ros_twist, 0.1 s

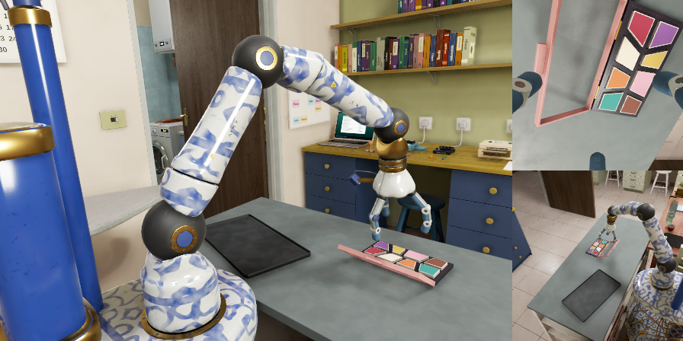R 541 -201 149, 17 -1 -99, 94 -29 17, 113, tips 0 -65 146, 56 32 147, -56 32 147. Base. Camera -246 -517 506, 69 68 -25, 69 -72 -6

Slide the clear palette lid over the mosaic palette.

twist: {linear: {x: -0.084, y: 0.035, z: -0.042}, angular: {x: -0.11, y: -0.55, z: 0.36}}
gripper: {position: 0.113}
thumb: {thumb_x: 0.000, thumb_y: 0.000, thumb_z: 0.000}
index: {index_x: 0.000, index_y: 0.000, index_z: 0.000}
middle: {middle_x: 0.000, middle_y: 0.000, middle_z: 0.000}
cmd_vel: {linear: {x: 0.000, y: 0.000}, angular: {z: 0.00}}
